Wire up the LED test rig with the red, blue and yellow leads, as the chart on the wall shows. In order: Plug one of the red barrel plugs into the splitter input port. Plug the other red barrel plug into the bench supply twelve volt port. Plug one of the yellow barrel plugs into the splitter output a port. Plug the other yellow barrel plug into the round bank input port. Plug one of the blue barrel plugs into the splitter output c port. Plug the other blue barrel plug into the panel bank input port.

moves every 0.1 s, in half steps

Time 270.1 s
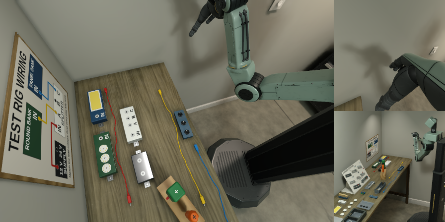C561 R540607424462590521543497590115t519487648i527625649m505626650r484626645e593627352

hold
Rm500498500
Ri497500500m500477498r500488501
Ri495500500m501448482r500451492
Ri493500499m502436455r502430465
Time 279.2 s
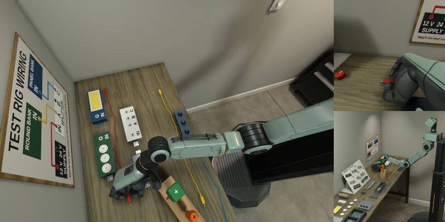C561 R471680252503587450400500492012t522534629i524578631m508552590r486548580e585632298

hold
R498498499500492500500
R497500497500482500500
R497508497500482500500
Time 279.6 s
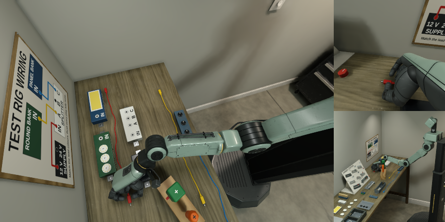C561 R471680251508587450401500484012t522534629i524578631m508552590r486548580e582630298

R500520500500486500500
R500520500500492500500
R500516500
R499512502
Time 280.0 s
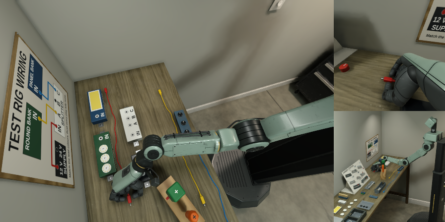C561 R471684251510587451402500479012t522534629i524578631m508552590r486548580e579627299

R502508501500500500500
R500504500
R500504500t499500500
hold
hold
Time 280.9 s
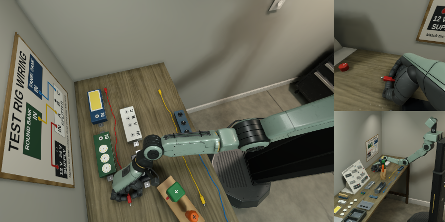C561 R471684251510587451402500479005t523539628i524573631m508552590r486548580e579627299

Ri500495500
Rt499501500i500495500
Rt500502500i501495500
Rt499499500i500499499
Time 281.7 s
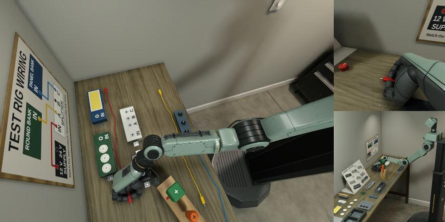C561 R471684251510587451402500479000t523540628i524567631m508552586r487548576e579627299

R500496500m500500496r500500497
R500484500503500500500m500500496r500500497
R496460505509498502500t501516493i503485491m500500496r500501497
R495434512516496503500t501511495i502489494m500500496r500501497
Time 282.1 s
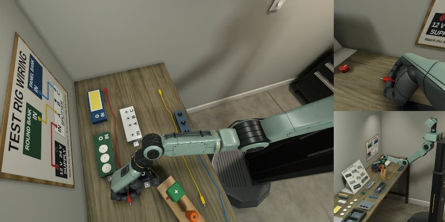C561 R471679252510589455402500478000t523541628i525568631m508553580r486549572e579628299

R492420522524496502500m500500496r500501497
R487420534530494502500t501513494i502487492m500500497r500501497
R483426541534492503500t502515493i503485491m500501498
R482436545536492504500t502516492i503484490m500501498r500501498
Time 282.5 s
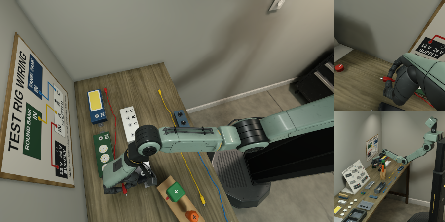C561 R468662261508597477403502474000t523541628i527568631m508553577r486550568e576623297

R485446545537494506500t501517491i501483489m500501499r500502499
R486452546537494506500
R488458548536492507500t502517491i502483489
R488464551535492509500
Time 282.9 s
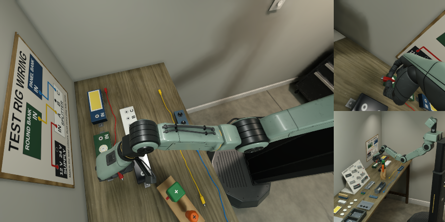C561 R465652273504600504405505470000t523541628i526568631m508554576r486552568e572618296

R490470552533494510500
R492474552535496512500
R497480553535496514500
R501482554534496516500
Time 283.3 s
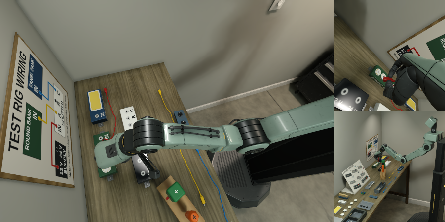C561 R463647286493595529405503468000t523541628i526568631m508554576r486552568e573619295

R505488555532496517500
R507494556530498520500
R513502556530500520500
R517506554529500522500
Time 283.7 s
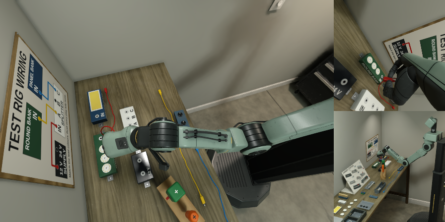C561 R464645299479584550406496467000t523541628i526568631m508554576r486552568e580628296

R519514551529498522500
R519522551530498520500
R516534548530496520500
R512544547532494517500
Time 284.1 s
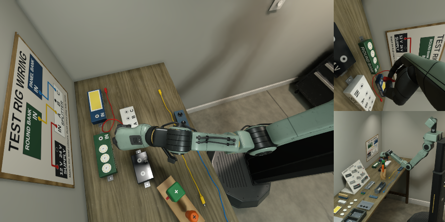C561 R468650311465567566408489462000t523541628i526568631m508554576r486552568e593639298

R507558541532496515500
R504570530529496512500
R501568517523496510500
R500550506515496507500
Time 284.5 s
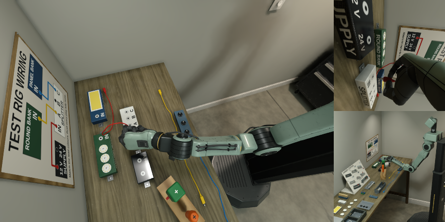C561 R468663317458550576410490458000t523541628i526568631m508554576r486552568e602645300

R502530501t503515492i502484490
R502514501502500501500t502511495i501488493m500501499r500500499
Rt502507497i500492495
hold
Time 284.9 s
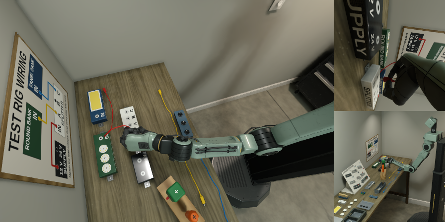C561 R468666317457548577410489457001t523541629i524568631m508555575r486552567e604646300

hold
hold
R500504500496500499500
R498508499494500498500
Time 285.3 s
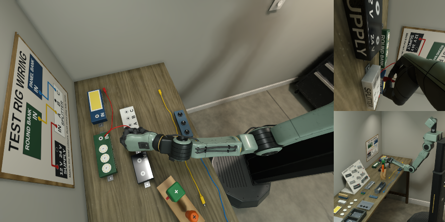C561 R468666317458550576410489457001t524541629i524568631m508555575r486552567e604646300

R498510499
R500512500
R500514500
R500512500
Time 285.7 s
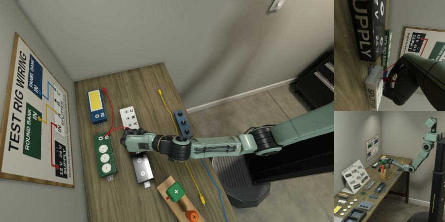C561 R468669317458550576410489457001t524541629i524568631m508555575r486552567e603646300

R500508500t500509496i502491495m500499501
R501510498i502490495r500500501
Rt500511495i502488494
Rt501513494i503487493
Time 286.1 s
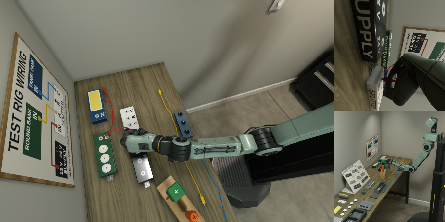C561 R468670317458550575410489457001t522541628i524568631m508554576r486552568e604646300

Rt501515493i503485491
Rt502516492i503483490
Rt502517491i500482489
Rt503520489i502479487
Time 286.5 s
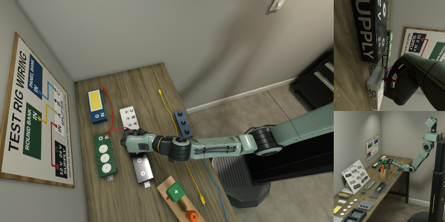C561 R468670317458550575410489457000t521542628i526568632m508554576r486552568e604646300

R502504504t504522488i504477485
R502506504t504523487i504477484
R502506504i505476484
R502508504
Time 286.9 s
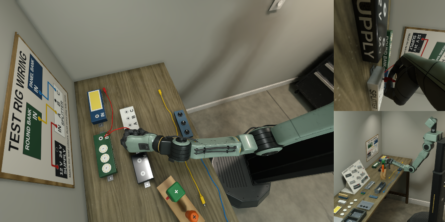C561 R468670317458550575410488457000t521542629i525568632m508554576r486552568e604646300

R502512504
R502516504
R502520504
R502522504
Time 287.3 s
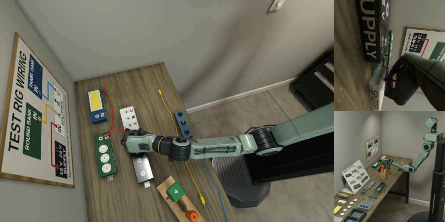C561 R468671317457550575410488457000t520542628i524568632m508554576r486552568e604646300

R502524504
R502524504
R503528503
R503530503
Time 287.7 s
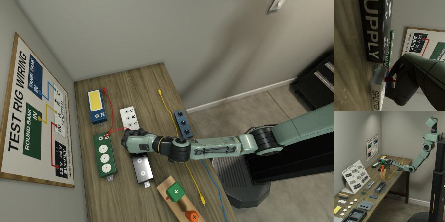C561 R468672317457550575411487457000t518543628i524569632m508554576r486552568e604646300

R497504500500500500500
hold
hold
hold
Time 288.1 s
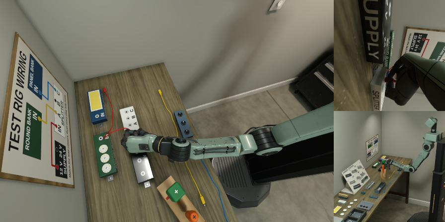C561 R468672317457550575411487457000t518542628i525568633m508554576r486552568e604646300

hold
hold
R497504500t506521489i504478485
R497506500t503510496i502489494
Rt500499500i499500500
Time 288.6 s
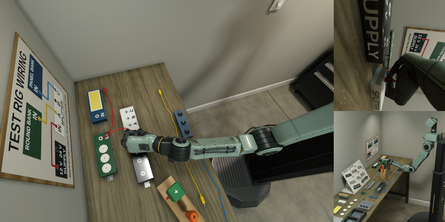C561 R468672317457550575411487457000t518542628i525568633m508554576r486552568e604646300

R498504499i500501500
R502498494500500497500t500499500i500501500
R509486487497500497500t500499500i500501500
R518462473496500499500t501498500i500502500
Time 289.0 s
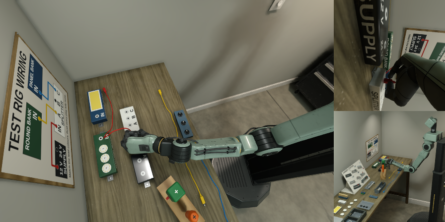C561 R469670315458552574410488457003t518540628i524570633m508554576r486552568e604647300

R527444465493498499500t501495500i499506499m500499502r500499502
R530432468489498498500t502492502i499509498m500499507r500498506
R530428478487498497500t503495500r500499506
R520440496485500495500i499503499m500500507r500499507
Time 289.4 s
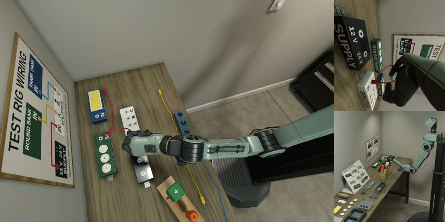C561 R475656308457558569411485457013t521533629i524578631m508553582r486550574e607648299

R508456515485504495500t502501500m500500507r500499506
R496464541482508493500m500500506r500498505
R488468563479512490500
R478478584477516490500t500501500
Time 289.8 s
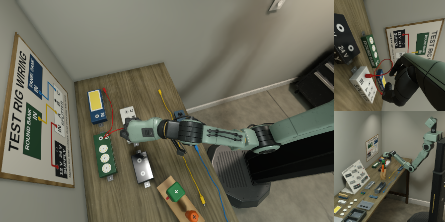C561 R474649319465570562408485465012t522534629i523578631m508552589r487548579e602645302

R472490597475520489500
R468498602475522489500
R465502599477520490500
R465508599477520490500
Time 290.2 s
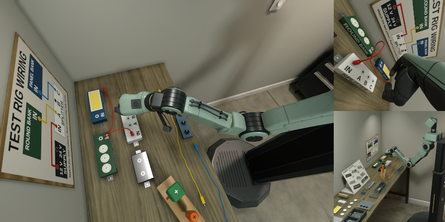C561 R468650340481583552402488483012t522535629i523578631m508552589r487548579e589637311

R465512599477518493500
R466514597476518495500
R470516593477516496500
R477510573481512497500
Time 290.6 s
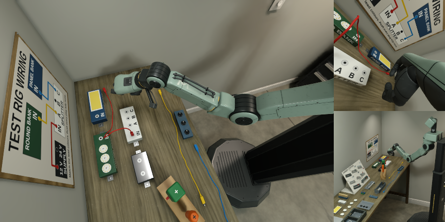C561 R461653361491592538400491498012t522535629i523578631m508552589r487548579e578625323

R485506548487508500500
R490502523494504500500
hold
hold
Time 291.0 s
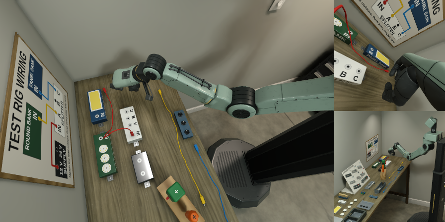C561 R460654365493594534400492501012t522535629i523578631m508552589r487548579e575620328

hold
hold
hold
R500500497
R501500496 B501500498
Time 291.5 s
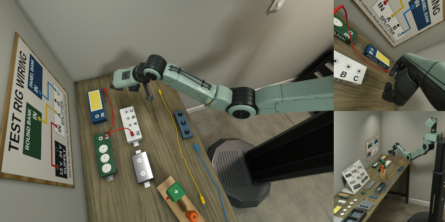C561 R460654365492594535400492501012t522535629i523578631m508552589r487548579e575620328

R501500496 B501500496
R502500494 B502500495
R504500493500498500500 B503500494
R503500487 B503500493
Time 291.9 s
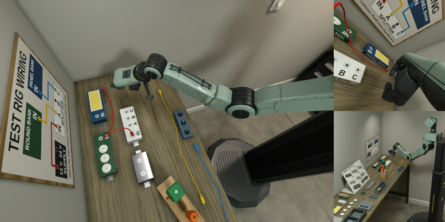C561 R460654367493593535400491502012t522535629i523578631m508552589r487548579e575621328

R502500483500498500500 B503500492
R503500479500496500500 B504500491
R502500476 B504500490
R502502473500496500500 B505500488
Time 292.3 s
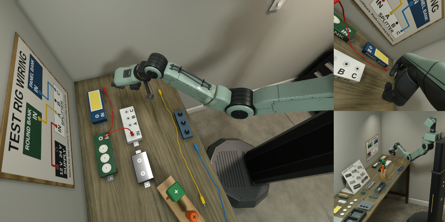C561 R461654368493593535400491502012t522535629i523578631m508552589r487548579e575623329

R502500470500496500500 B505500487
R503500469498496499500 B506500486
R503500463498494499500 B506500486
R503500457500494500500 B507500484
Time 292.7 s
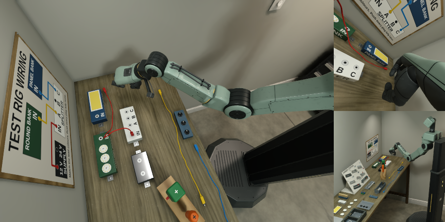C561 R461654369493594535400492503012t522535629i523578631m508552589r487548579e575625330

R504500456500494500500 B507500483
R504500456500494500500 B507500482
R502500452500494500500 B508500482
R502500449500492500500 B508500481
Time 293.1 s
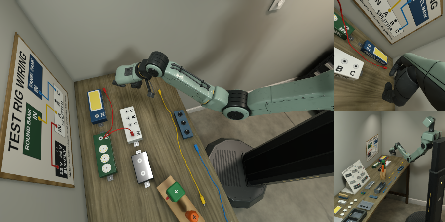C561 R462654370493593535400491503012t522535629i523578631m508552589r487548579e574628330

R500500445500492500500 B508500480
R503502444498492499500 B509500479
R503500442498492499500 B510500478
R501500440500492500500 B509500478
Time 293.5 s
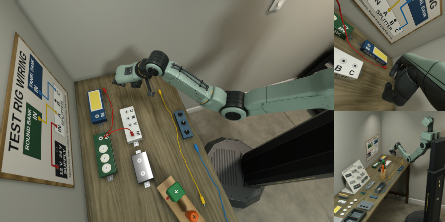C561 R462654371493594535400491504012t522535629i523578631m508552589r487548579e573631331

R501502438500492500500 B509500477
R504498434500492500500 B510500477
R502498433500490500500 B510500476
R501502432498490499500 B510500476
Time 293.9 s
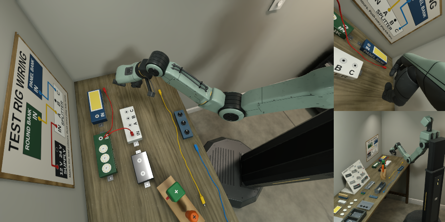C561 R462654371493593535400491504012t522535629i523578631m508552589r487548579e573634332

R501502432498490499500 B510500476
R502498430500490500500 B510500476
R503500429500490500500 B510500475
R502500428498490499500 B511500475
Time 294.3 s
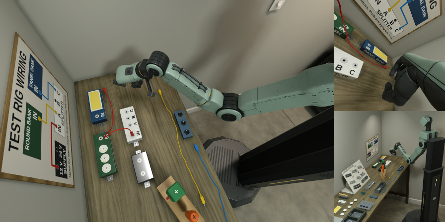C561 R462654371493593535400491504012t522535629i523578631m508552589r487548579e572637333

R500500429498490499500 B511500475
R500502429500490500500 B510500476
R500500429500490500500 B510500476
R502498428498490499500 B510500476
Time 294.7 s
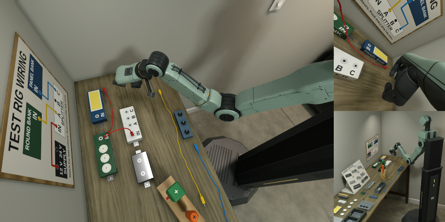C561 R462654370493593535400491503012t522535629i523578631m508552589r487548579e571639334

R502500428498490499500 B510500475
R501502432500492500500 B510500476
R501500432500492500500 B510500477
R500500429498490499500 B510500477
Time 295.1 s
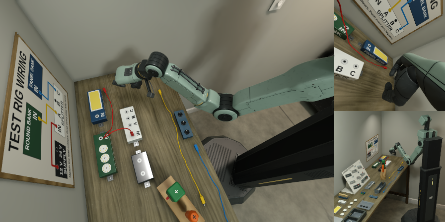C561 R462654370494593535400492504012t522535629i523578631m508552589r487548579e570642335

R500500429500490500500 B510500477
R501500435500490500500 B509500478
R500500436498490499500 B509500479
R500500436498490499500 B509500479
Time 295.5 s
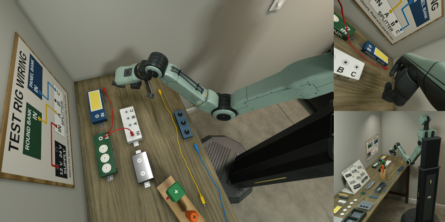C561 R461654369494593535400492503012t522535629i523578631m508552589r487548579e569643336

R501500438500492500500 B508500480
R501500440499492502500 B508500481
R500500442499492502500 B508500482
R500500445500492500500 B507500483
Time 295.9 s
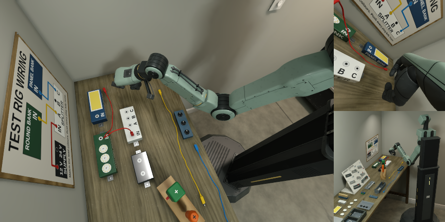C561 R461654368493593535400491503012t522535629i523578631m508552589r487548579e568645337

R500502448498492499500 B507500484
R501500450498492499500 B507500485
R500498455500494500500 B506500485
R500500457500494500500 B505500486
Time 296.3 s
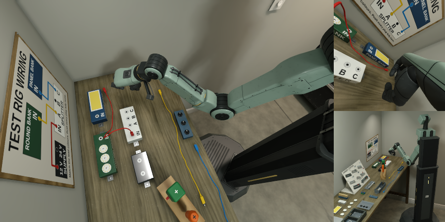C561 R461654367493593535400491502012t522535629i523578631m508552589r487548579e568646338

R500500457500494500500 B505500488
R500498460500494500500 B505500489
R500500463500494500500 B505500490
R499500467 B504500491
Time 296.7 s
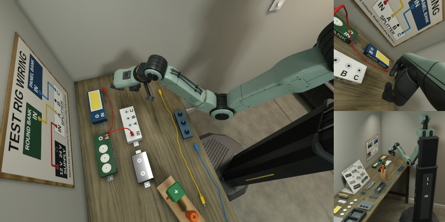C561 R460654365492593535400491501012t522535629i523578631m508552589r487548579e568646339

R498500472498496499500 B503500492
R500500476 B503500494
R500500479500496500500 B502500495
R499500480 B502500496
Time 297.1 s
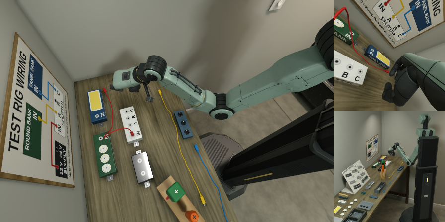C561 R460654364492593535400492500012t522535629i523578631m508552589r487548579e567646339

R499500486500498500500
R499500489 B501500499
R499500492500498500500
R500500494
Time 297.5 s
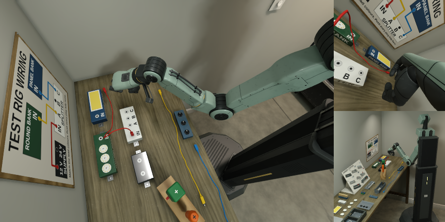C561 R460654362492593535400492499012t522535629i523578631m508552589r487548579e567646339

R498500496
R500500497
hold
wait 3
R496502502
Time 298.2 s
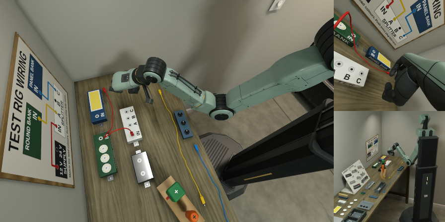C561 R459654362492593535400492499012t522535629i523578631m508552589r487548579e567647339

R476508516497500497500
R453514530495502493500
R435520539494502489500
R425524544495502488500
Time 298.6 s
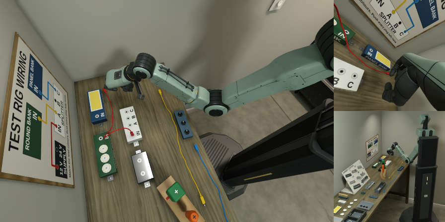C561 R451657367497595532400497500012t522535629i523578631m508552589r487548579e558641342

R427526548491502492500
R431526549486500498500
R437526551483500501500
R443524548482502503500
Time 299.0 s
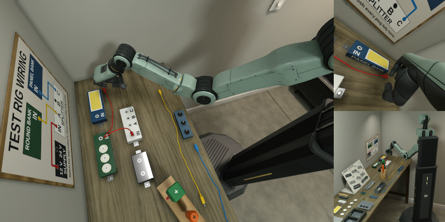C561 R435663377503597523400502501012t522535629i523578631m508552589r487548579e545629350

R446524544483502504500
R452524540485502505500
R460524534485500505500
R469520526486500504500
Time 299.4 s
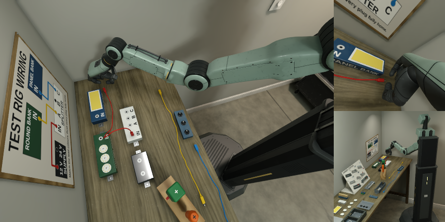C561 R425669385502599510400501502012t522535629i523578631m508552589r487548579e536617358

R484512515
hold
hold
hold
